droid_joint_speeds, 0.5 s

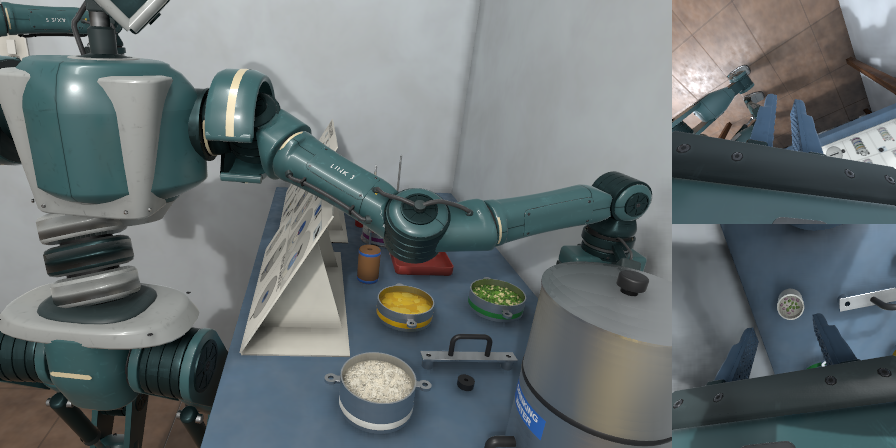R joints -55 54 91 55 -123 100 -83, -24 -784 118, 2 -1 -100, -14 99 -1, 62. L joints 128 46 -114 98 -64 92 101, 451 232 320, -1 0 -100, 80 -59 -1, 18. Torso joints 361. Base. Camera -694 -424 521, 92 7 -38, 9 -99 5

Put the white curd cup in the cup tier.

[-0.04, -0.09, -0.09, 0.32, -0.14, 0.00, -0.54, 0.43, 0.00, 0.00, 0.00, 0.00, 0.00, 0.00, 0.00, 0.84, 0.002, 0.000, 0.000, 0.000]
